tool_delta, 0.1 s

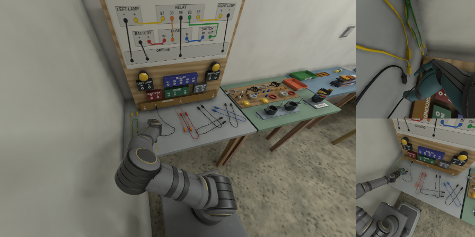R -142 630 523, 36 72 60, -86 0 51, 30, tips 13 10 105, 13 69 106, 6 37 62. Base. Head -15 48. Camera 669, 0 74 67, 100 0 0

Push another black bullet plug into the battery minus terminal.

R500502502500500500494t500504500i500494500m500500500 B500500500 E500500
